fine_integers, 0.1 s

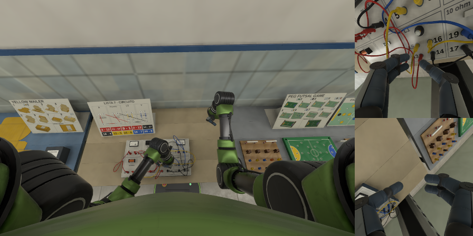R 445 -261 257, -31 -40 -86, -41 -76 50, 39, tips 0 -29 130, 12 28 131, -12 28 131. L 242 97 117, -11 29 -95, -43 -88 -22, 20, tips 0 20 146, 12 -17 146, -12 -17 147. Base. Head 0 62. Camera 96 0 1024, 47 0 -88, 0 -100 0
44473,-26078,25711,25516,-6747,-2775,3947,0,-2894,12956,1151,2761,13059,-1151,2765,13089,24211,9652,11709,-27997,6123,2425,1997,0,1993,14560,1151,-1706,14617,-1152,-1721,14681,0,0,0,-3,10821

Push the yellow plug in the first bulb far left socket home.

44484,-26076,25676,25512,-6746,-2771,3938,0,-2900,12949,1152,2756,13049,-1152,2775,13080,25149,10399,16716,-28219,5263,2037,3275,0,2806,14562,1152,-2706,14718,-1151,-2671,14681,-1,-17,0,-8,10822
